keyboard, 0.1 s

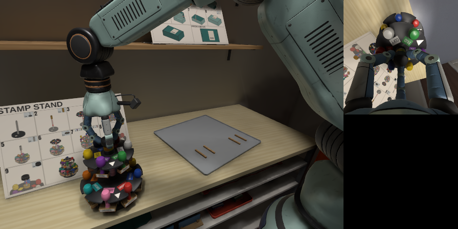R -178 274 421, 1 100 2, -54 2 -84, 29, tips 0 -22 146, 20 11 146, -19 11 146. Base. Camera 493, 1 41 91, 100 -3 0

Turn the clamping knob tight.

> e12 x15
